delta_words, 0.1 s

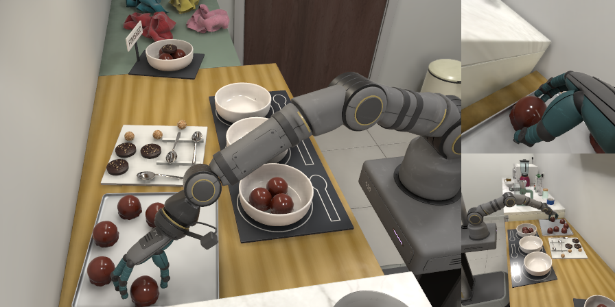R -155 666 421, -7 96 -28, -92 -17 -35, 58, tips 13 3 105, 18 75 106, 3 74 105. Base. Camera 697, 0 64 77, 100 0 0

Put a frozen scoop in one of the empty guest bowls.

R down 4 tipaway 0 close 6t500502500i500496500m500495500 B500500500
